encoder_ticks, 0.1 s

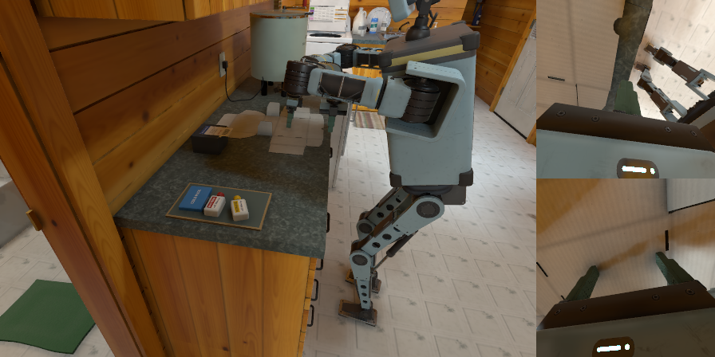R joints 104 28 -97 92 82 -78 52, 517 -120 15, 8 2 -100, 23 -97 0, 100. L joints 112 4 -103 112 90 -77 31, 308 -48 41, 0 1 -100, -97 -24 0, 0. Torso joints 473. Base. Camera 96 1128 564, 32 -76 -56, -92 -40 1
3226,2372,940,3100,2983,1162,2639,100,3326,2090,879,3318,3076,1172,2400,0,473,0,0,2048

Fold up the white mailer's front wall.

3217,2368,931,3094,2971,1173,2640,100,3329,2091,882,3313,3079,1169,2393,0,472,0,0,2048
